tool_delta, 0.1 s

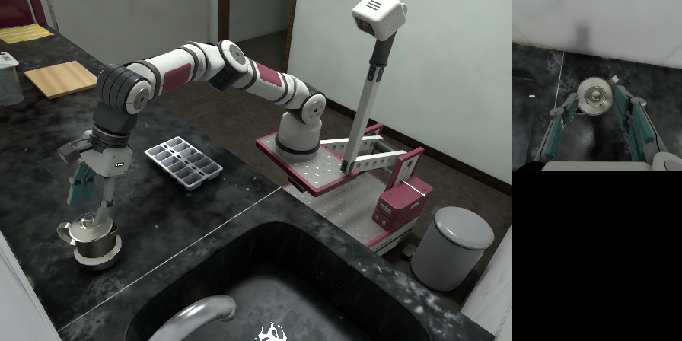R -289 511 491, -34 91 -25, -77 -11 63, 59. Camera 659, 4 63 77, 100 -7 0

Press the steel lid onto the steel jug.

R485503471502511502531
